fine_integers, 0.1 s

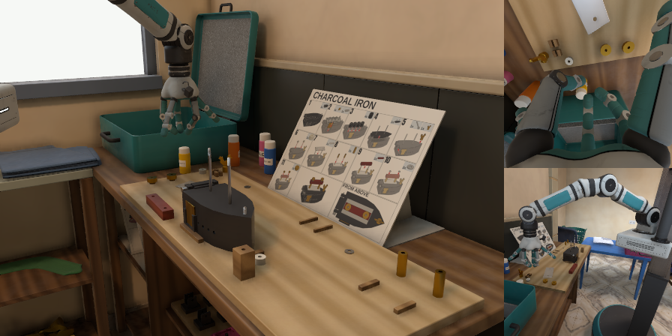R 460 584 152, 0 0 -100, -78 62 0, 23, tips 0 -20 146, 113 -37 129, 12 16 146, -11 16 147, -113 -37 129. Base. Camera 522 -735 428, 10 95 -29, 99 -10 -1
45994,58432,15172,13645,-28291,8,2345,0,-1968,14606,11294,-3661,12897,1176,1576,14628,-1144,1619,14650,-11252,-3705,12935,0,0,0

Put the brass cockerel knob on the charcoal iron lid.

45990,58361,15221,13645,-28297,1,2405,0,-1912,14654,11289,-3657,12901,1179,1618,14658,-1110,1586,14675,-11393,-3764,12807,3868,365,-1
